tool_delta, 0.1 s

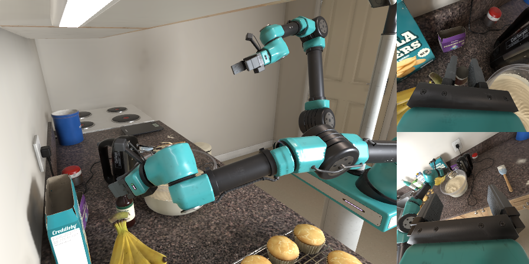R 172 88 977, -85 31 -44, -38 22 90, 94. L -213 346 536, -84 49 25, 28 -1 96, 25. Camera 467, -1 35 94, 100 2 0

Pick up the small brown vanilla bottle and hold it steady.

L500500500500500500475
